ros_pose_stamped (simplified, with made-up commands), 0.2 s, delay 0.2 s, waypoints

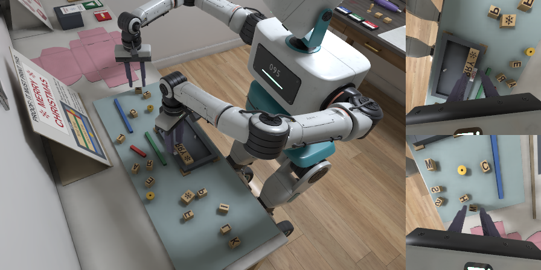R 454 -417 864, 0 0 -100, 93 -36 0, 40. L 447 -60 864, 0 0 -100, 87 50 0, 40. Base. Camera 692 503 1626, -35 -56 -75, -88 47 7
right_pose: {position: {x: 0.4536, y: -0.4169, z: 0.8644}, orientation: {x: -0.823, y: -0.568, z: -0.001, w: 0.000}}
right_gripper: {position: 0.0402}
left_pose: {position: {x: 0.4469, y: -0.0598, z: 0.8644}, orientation: {x: -0.501, y: -0.865, z: 0.000, w: 0.003}}
left_gripper: {position: 0.0403}
base: {forward: 0.0000, left: 0.0000, turn_left: 0.000}

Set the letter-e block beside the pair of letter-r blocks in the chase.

right_pose: {position: {x: 0.4539, y: -0.4164, z: 0.8644}, orientation: {x: -0.823, y: -0.568, z: -0.001, w: 0.000}}
left_pose: {position: {x: 0.4785, y: -0.0378, z: 0.8645}, orientation: {x: -0.118, y: -0.993, z: 0.000, w: 0.001}}
